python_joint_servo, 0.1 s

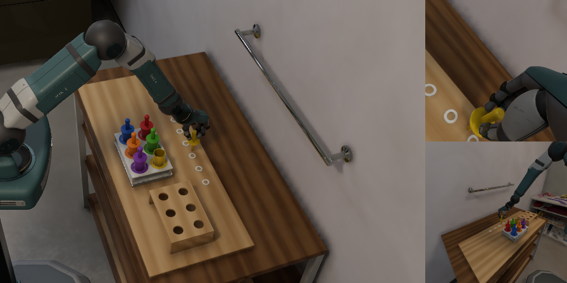R joints -29 51 101 -8 0, 577 305 891, 0 0 -100, 87 49 -1, 16, tips 16 30 124, 24 61 126, 7 61 126. Torso joints 724. Base. Camera 388 -1052 2302, 13 68 -72, 99 -8 10
arm.servo_j([-0.508, 0.884, 1.762, -0.145, -0.001])
arm.gripper.move(0.016)
arm.move_thumb(0.016, 0.030, 0.124)
arm.move_index(0.024, 0.061, 0.126)
arm.move_middle(0.007, 0.061, 0.126)
torso.move(0.724)
base.move(0.000, 0.000, 0.000)

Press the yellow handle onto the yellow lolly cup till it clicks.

arm.servo_j([-0.509, 0.899, 1.758, -0.158, 0.000])
arm.gripper.move(0.008)
arm.move_thumb(0.016, 0.034, 0.124)
arm.move_index(0.024, 0.055, 0.126)
arm.move_middle(0.007, 0.055, 0.126)
